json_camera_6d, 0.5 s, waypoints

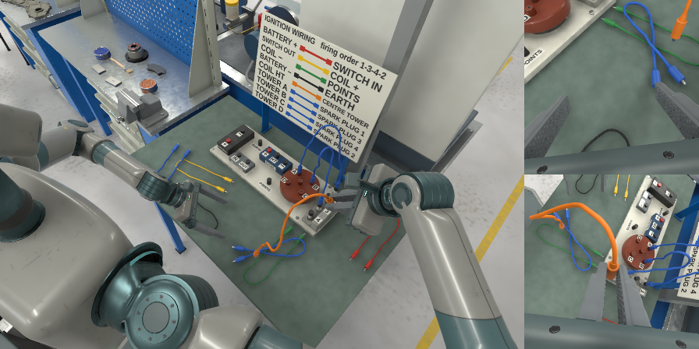R 166 65 737, -31 13 94, 43 -87 26, 14. L -132 144 1063, 70 43 57, 0 80 -60, 120. Base. Camera 1005, 1 -61 -80
{"right": {"position": [0.166, 0.065, 0.737], "rotation": [-0.849, -0.484, -0.214, 0.428, -0.866, 0.261], "gripper": 0.014}, "left": {"position": [-0.132, 0.144, 1.063], "rotation": [0.714, -0.424, -0.557, 0.005, 0.798, -0.602], "gripper": 0.120}, "base": [0.000, 0.000, 0.000]}

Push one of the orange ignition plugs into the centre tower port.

{"right": {"position": [0.072, 0.096, 0.839], "rotation": [-0.591, -0.755, -0.285, 0.621, -0.651, 0.437], "gripper": 0.000}, "left": {"position": [-0.132, 0.145, 1.063], "rotation": [0.714, -0.424, -0.557, 0.005, 0.799, -0.602], "gripper": 0.120}, "base": [0.000, 0.000, 0.000]}
